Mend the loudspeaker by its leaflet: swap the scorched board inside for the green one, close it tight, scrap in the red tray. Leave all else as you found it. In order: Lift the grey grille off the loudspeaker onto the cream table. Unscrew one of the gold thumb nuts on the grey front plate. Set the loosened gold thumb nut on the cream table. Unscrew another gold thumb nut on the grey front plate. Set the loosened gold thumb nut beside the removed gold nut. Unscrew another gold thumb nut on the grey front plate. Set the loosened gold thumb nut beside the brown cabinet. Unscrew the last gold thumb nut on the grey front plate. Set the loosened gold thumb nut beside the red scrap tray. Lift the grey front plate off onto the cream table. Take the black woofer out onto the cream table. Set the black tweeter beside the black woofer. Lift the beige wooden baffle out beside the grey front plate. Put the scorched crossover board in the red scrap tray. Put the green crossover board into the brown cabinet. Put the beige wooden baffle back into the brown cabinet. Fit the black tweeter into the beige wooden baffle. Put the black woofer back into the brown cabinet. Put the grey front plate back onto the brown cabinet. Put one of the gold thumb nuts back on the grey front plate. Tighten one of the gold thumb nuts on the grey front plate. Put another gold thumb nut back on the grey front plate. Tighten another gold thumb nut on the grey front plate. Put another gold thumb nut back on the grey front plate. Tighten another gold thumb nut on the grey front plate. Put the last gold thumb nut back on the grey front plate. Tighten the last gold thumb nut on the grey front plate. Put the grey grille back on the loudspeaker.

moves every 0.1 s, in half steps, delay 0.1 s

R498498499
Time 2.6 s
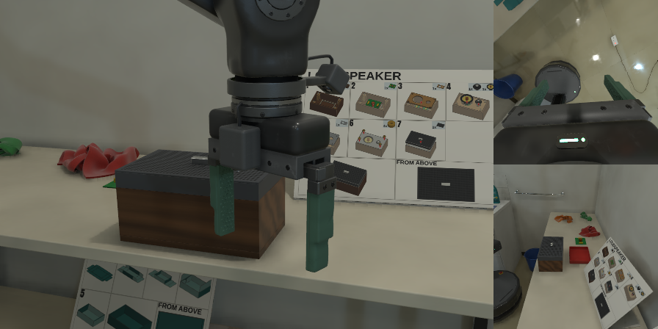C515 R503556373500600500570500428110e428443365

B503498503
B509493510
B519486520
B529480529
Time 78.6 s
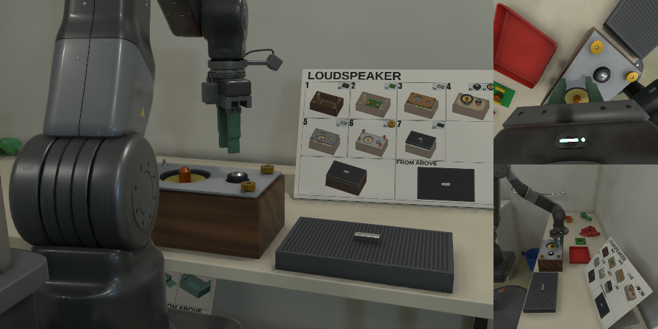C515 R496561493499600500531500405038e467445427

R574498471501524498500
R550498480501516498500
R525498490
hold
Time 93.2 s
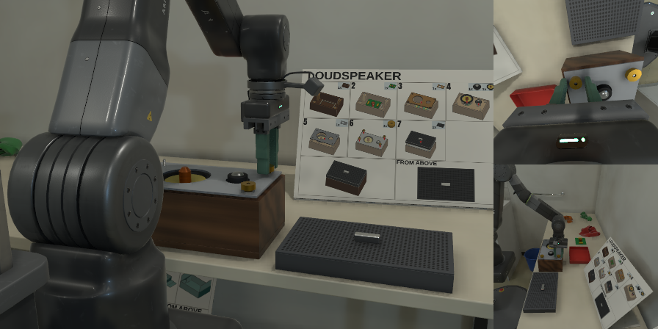C515 R508570490500600500443500418034e473448431

R501498498502612501500
R501500498500610500500
R499500497500602500500
R498500499500566500500
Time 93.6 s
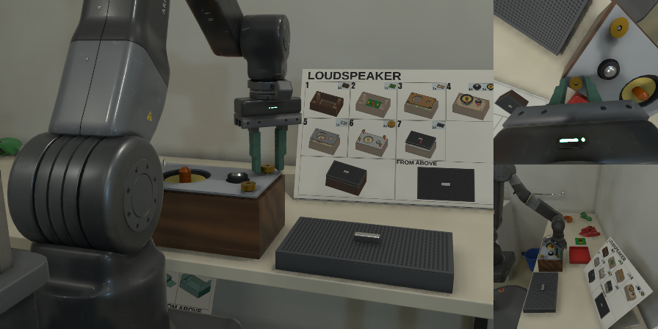C515 R508570489500600500400500494034e473448431

hold
hold
R501498498501500498466
hold
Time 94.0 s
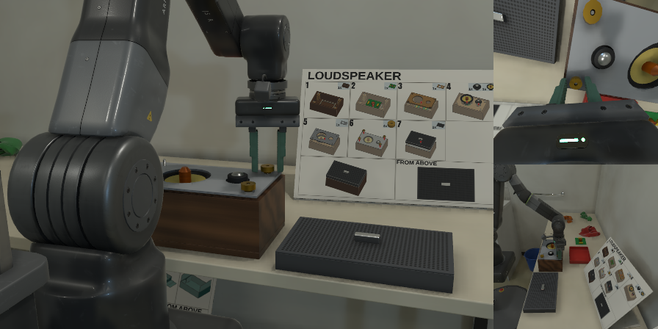C515 R508570490500600500400500505034e473448431

R499498497
hold
hold
hold
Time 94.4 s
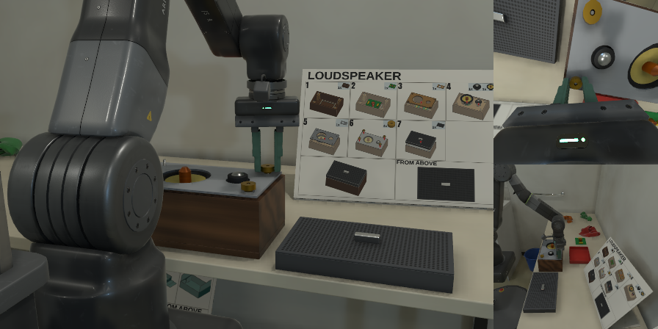C515 R508570490500600500400500505024e473448431

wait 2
R501498498500454500500
R501498498500408500500
R501498498500390500500
R499498497500390500500
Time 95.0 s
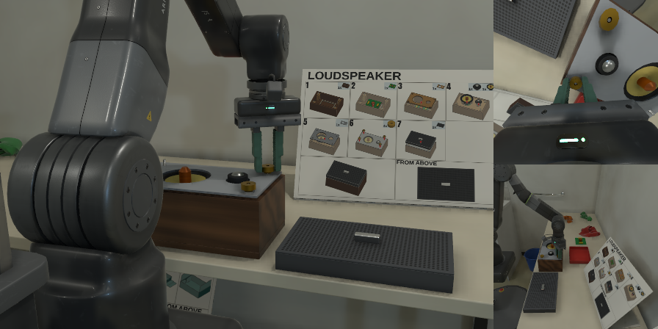C515 R508570490500600500407500462024e473448431

R499498497500390500500
R499498497500390500500
R499498497500388500500
R499498497500388500500
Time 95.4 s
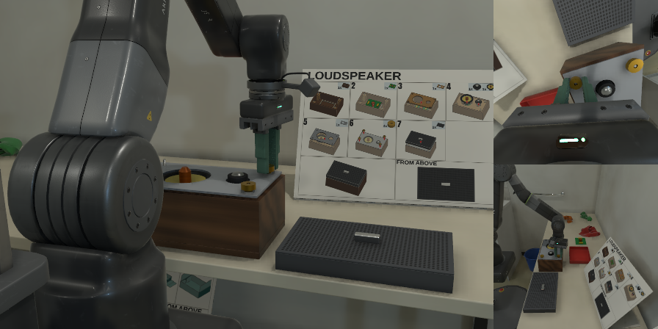C515 R508570490500600500464500407024e473448431

R499498497500390500500
R499500497500390500500
R499500497500388500500
R499500497500388500500
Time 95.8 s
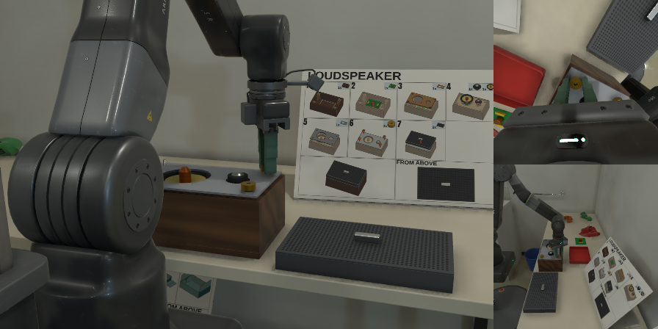C515 R508570490500600500544500410024e473448431

R499500497500390500500
R499500497500390500500
R499500497500388500500
R499500497500388500500
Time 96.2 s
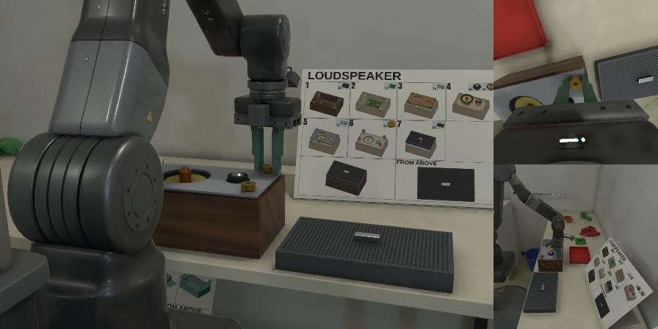C515 R508570490500600500596500471024e473448431

R499500497500390500500
R499500497500390500500
R499500497500388500500
R499500497500388500500
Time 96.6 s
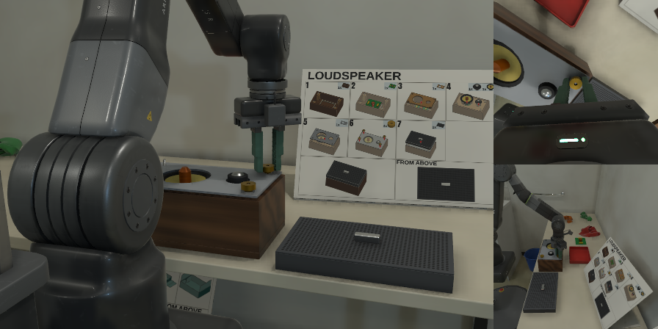C515 R508570490500600500586500551024e473448431

R499500497500390500500
R499500497500390500500
R501500498500388500500
R501500498500388500500
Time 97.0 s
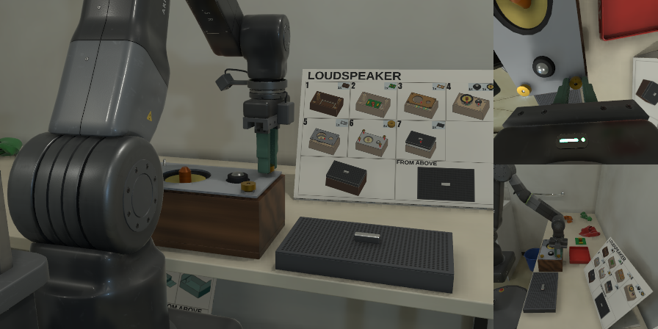C515 R508570490500600500511500599024e473448431

R501500498500390500500
R501500498500390500500
R501500498500388500500
R501500498500396500514
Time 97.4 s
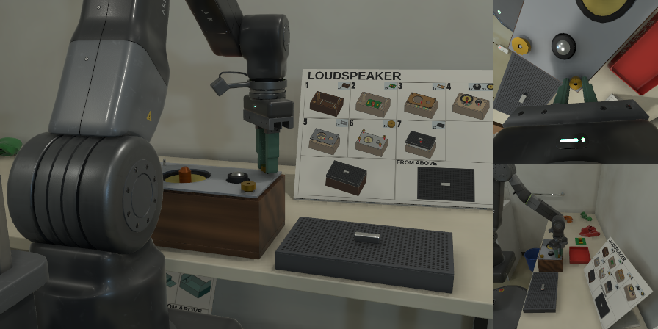C515 R508569490500600499443500582024e473448431

R501500498500434500510
hold
hold
hold
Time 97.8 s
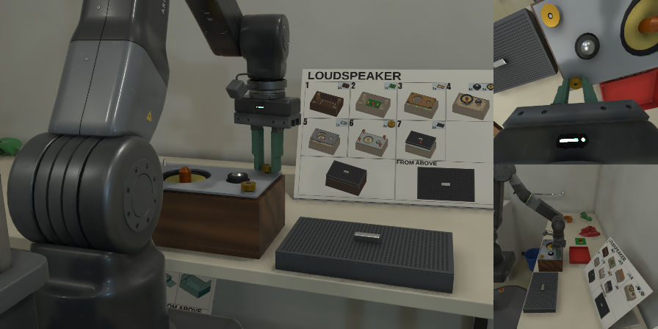C515 R508570489500600499416500554034e473448431

hold
R498498499500508500500
R498498499500546500500
R499498497500586500500
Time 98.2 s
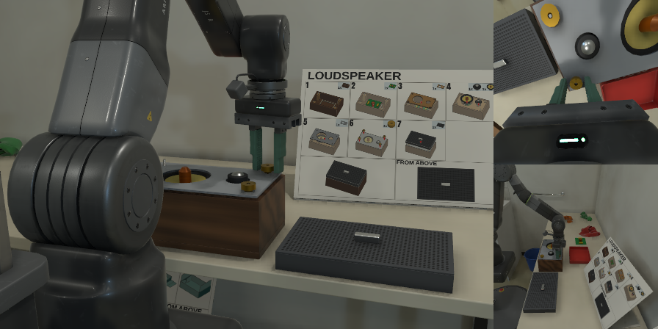C515 R508570490500600499424500565034e473448431

R499498497500606500500
R499498497500610500500
R501500498501612498500
R501500498501612498500
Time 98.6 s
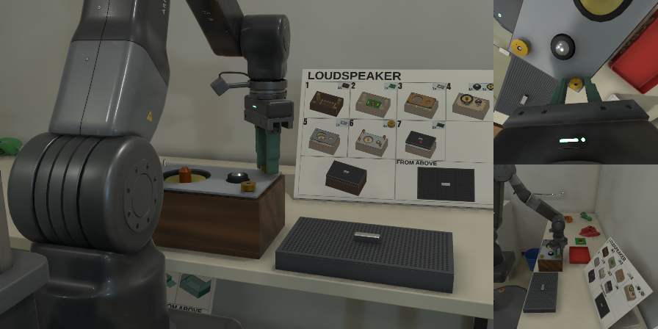C515 R508570489500600500494500600034e473448431

R498498499500610500500
R498498499500610500500
R499498497500610500500
R499500497500612500500
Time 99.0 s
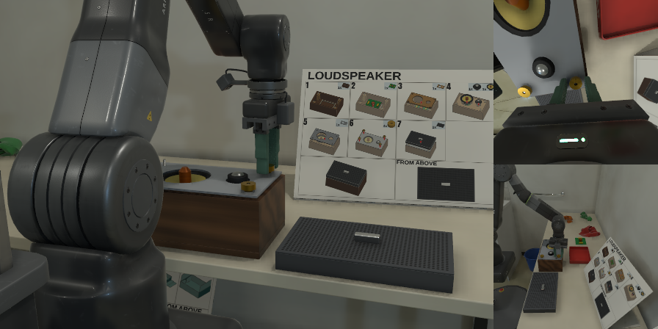C515 R508570490500600500561500579034e473448431

R501500498500612500500
R501500498500610500500
R498498499500610500500
R498498499500610500500
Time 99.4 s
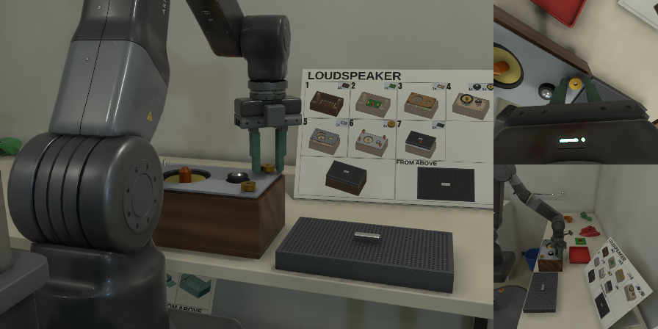C515 R508570489500600500600500509034e473448431

R499498497500610500500
R501498498500612500500
R501498498500612500500
R499500497500610500500
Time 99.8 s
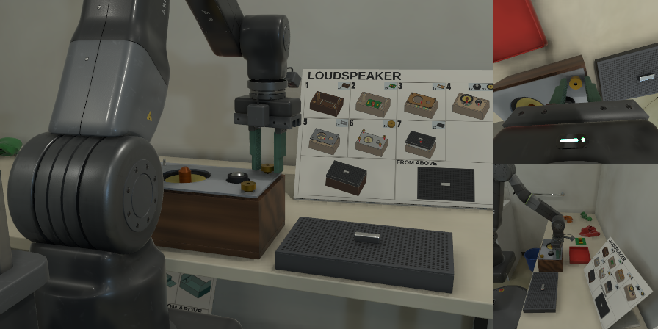C515 R508570490500600500567500426034e473448431

R499500497500610500500
R498498499500612500500
R500498500500612500500
R501498498501610498500
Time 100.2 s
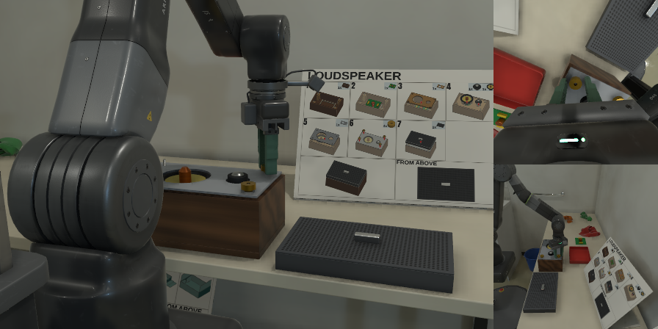C515 R508570490500600500501500400034e473448431

R499498497501610498500
R499498497500610500500
R499500497500610500500
R501500498500612500500
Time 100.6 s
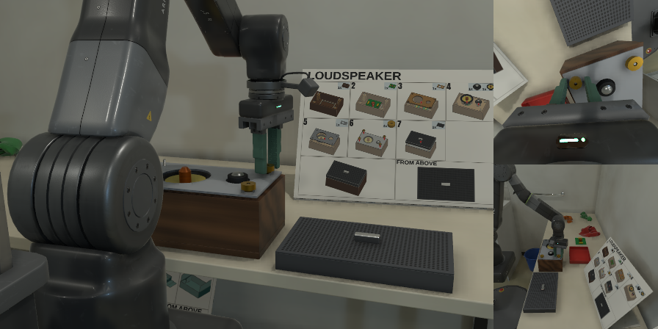C515 R508570489500600500421500439034e473448431

R499498497500612500500
R499498497500604500500
R498498499501564498500
R500500500501524498500
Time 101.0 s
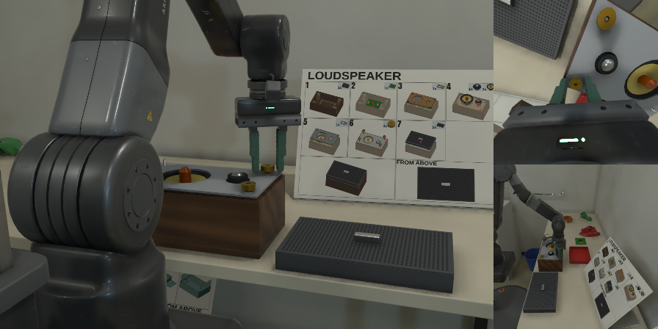C515 R508570489500600499400500500034e473448431

hold
R501498498500500500466
R499498497
hold
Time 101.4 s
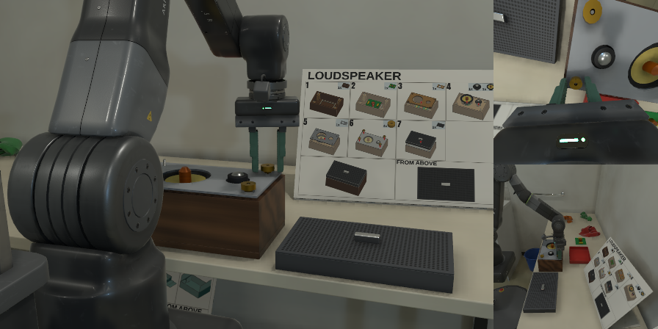C515 R508570490500600499400500505030e473448431

hold
hold
hold
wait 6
R499500497502456501500
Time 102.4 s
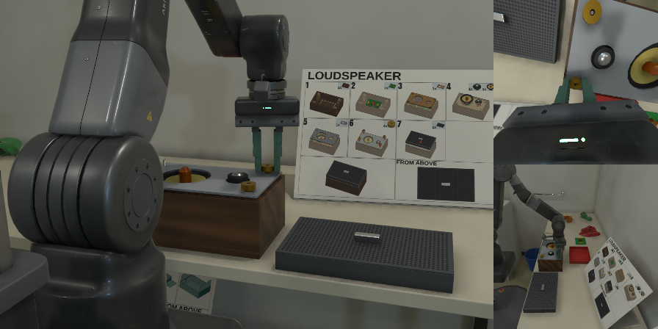C515 R508570490500600499400500505022e473448431

R499500497502412501500
R499500497500396500500
R499500497500396500500
R499500497500396500500
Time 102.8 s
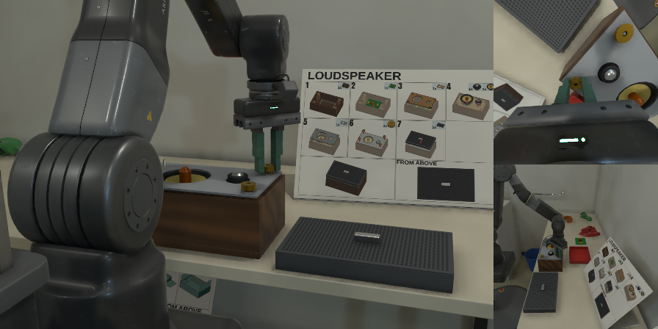C515 R508570490500600500427500432022e473448431

R499500497500396500500
R499500497500394500500
R499500497500394500500
R499500497500396500500
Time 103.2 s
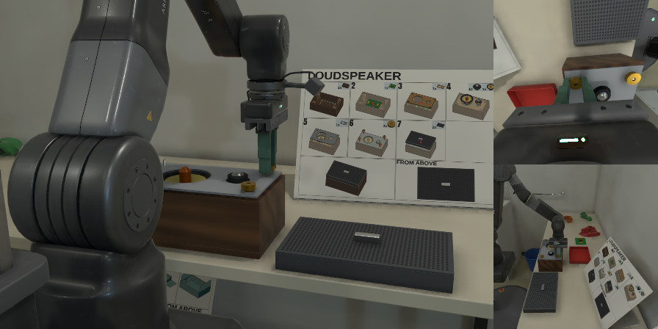C515 R508570490500600500486500401022e473448431

R499500497500396500500
R499500497500394500500
R499500497500394500500
R497500497500396500500
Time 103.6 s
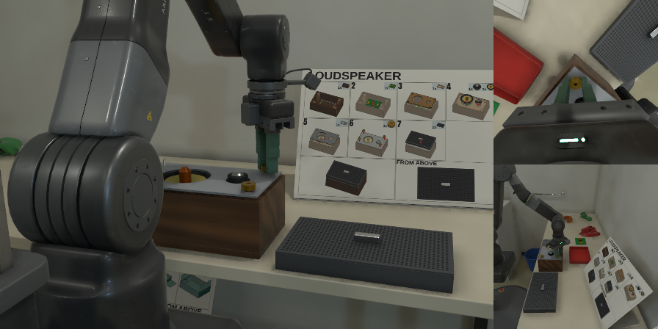C515 R508570490500600500567500426022e473448431

R497500497500396500500
R497500497500394500500
R499500497500394500500
R499500497500396500500
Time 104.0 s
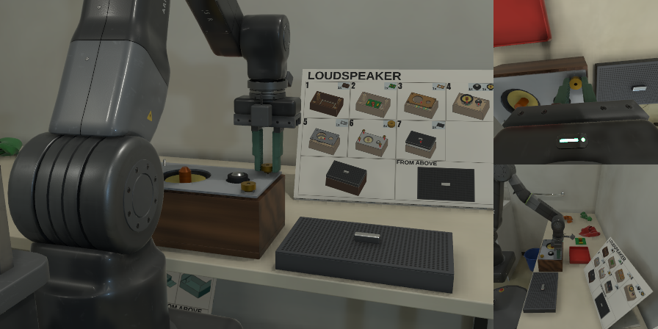C515 R508570490500600500599500485022e473448431

R499500497500396500500
R497500497500396500500
R498500499500402500500
R498496499500438500500
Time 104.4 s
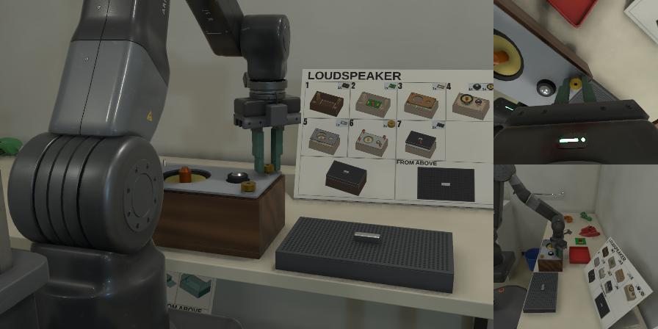C515 R508570490500600500579500562022e473448431

R499494497500476500500
R499492497
hold
hold
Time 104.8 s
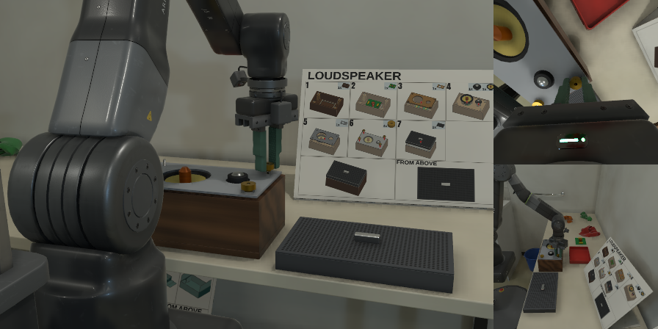C515 R508569489500600500576500565022e473448431

hold
R498480499500506500500
R502462501500512500500
R514462509500522500500
R527474520500530500500
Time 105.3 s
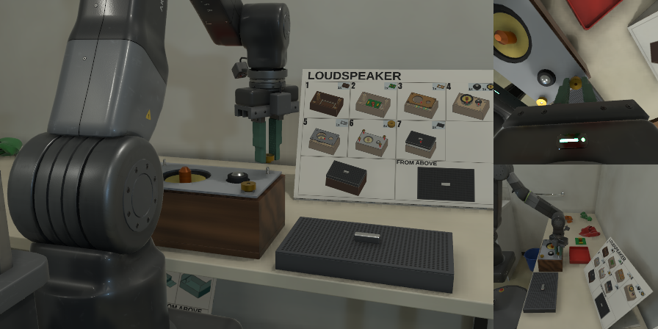C515 R509563490500600500581500558022e472447428

R535490527500534500500
R538502531501534498500
R539514529500534500500
R537522528500534500500
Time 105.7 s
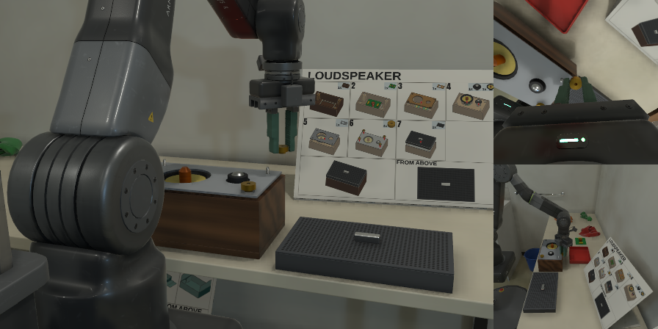C515 R517563497500600500593501536022e476450434

R530532524501536498500
R522542516501536498500
R514548509502534501500
R510550508502534501500
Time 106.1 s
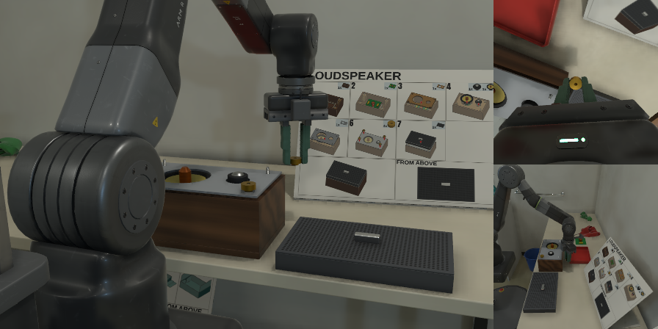C515 R523573501499600500600501507022e481456441

R507550505500534500500
R507550505501534498500
R509550505501534498500
R507550505500534500500
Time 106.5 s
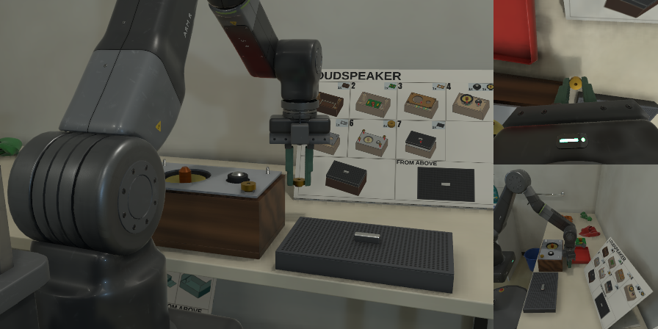C515 R524583503500600500599500484022e484461448

R507544505500530500500
R505536504502526501500
R502520501
R501506498500504500500
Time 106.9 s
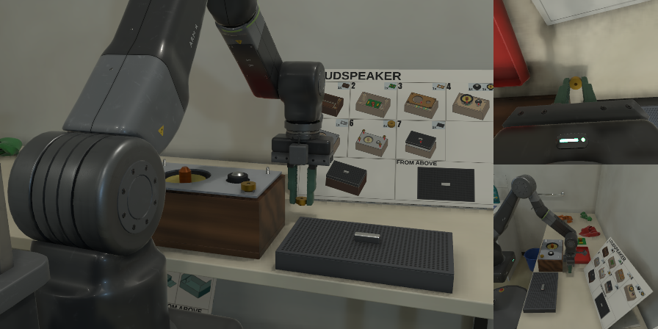C515 R525591504499600500594501467022e487465452

hold
R498498499
hold
hold
hold
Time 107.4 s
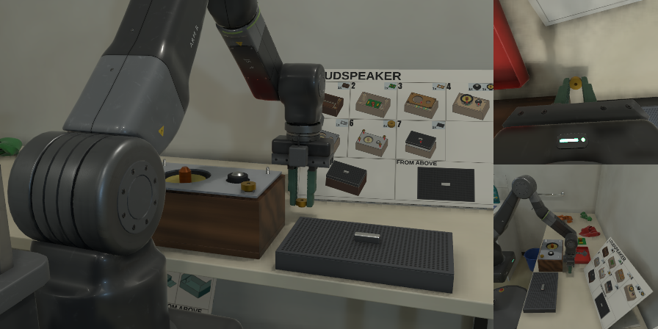C515 R525591504500600500594500467022e487466453

R498498499
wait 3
R499514497
R499526497
R499528497
R501518498501500498515
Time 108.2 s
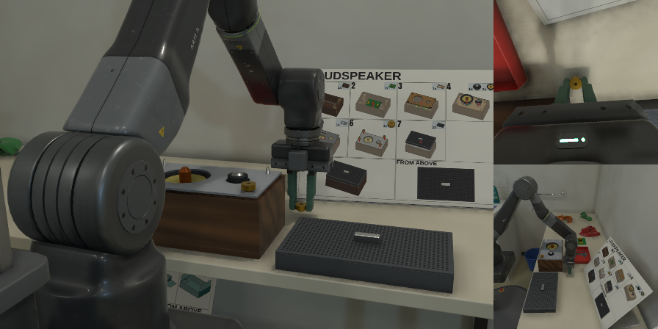C515 R525595504500600500594500467022e487468455

R501510498501500498513
hold
hold
hold
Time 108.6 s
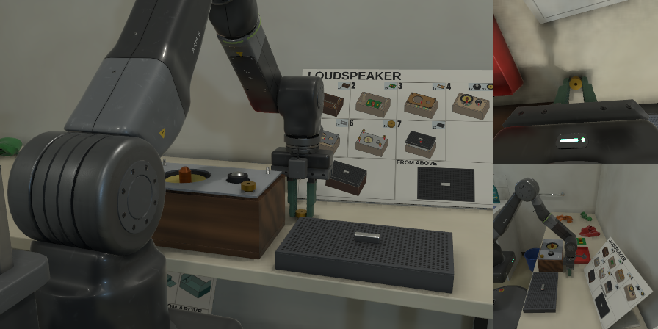C515 R525597503500600500594500467035e488468455

hold
R498498499
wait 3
R501476498500504500503
R499450497500508500500
R496430494500520500500
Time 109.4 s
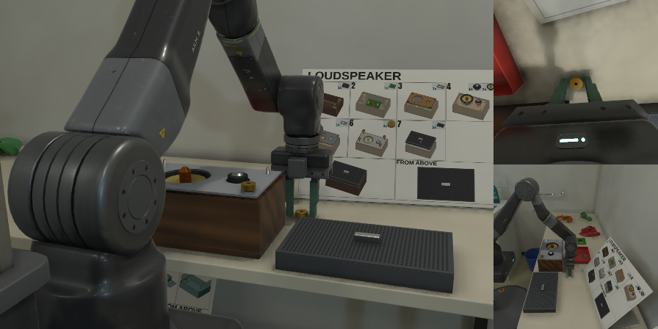C515 R525594504500600500594500465036e486466453

R491420488500530500500
R490416486500536500500
R488416481500536500500
R487418478500536500500
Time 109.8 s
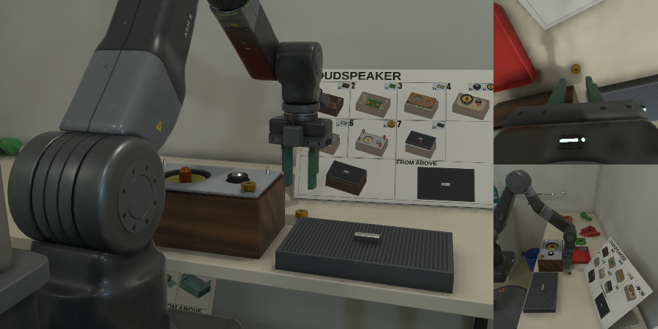C515 R523575501500600500582500442038e482457443

R482424472500536500500
R471446458500536500500
R460468441499536502500
R455484431499536502500
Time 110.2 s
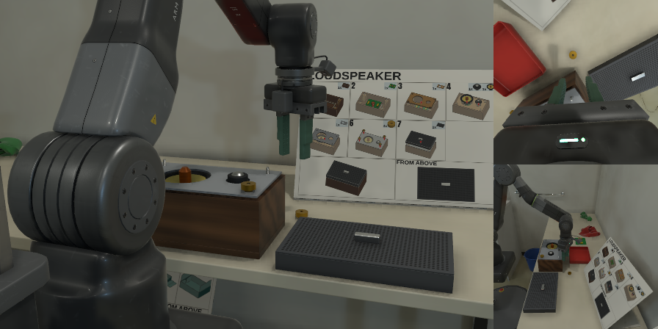C515 R518563492500600500563500423038e476448431

R453490430500536500500
R452494427500536500500
R452496427500536500500
R452496427500536500500
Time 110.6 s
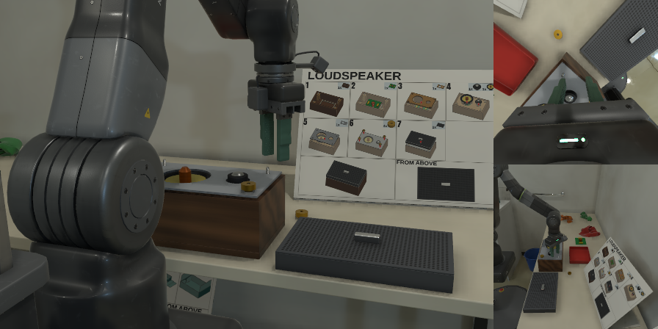C515 R509562479500600500543500410038e470442418

R454494432500536500500
R463496444499528502500
R473498458499520502500
R487498478
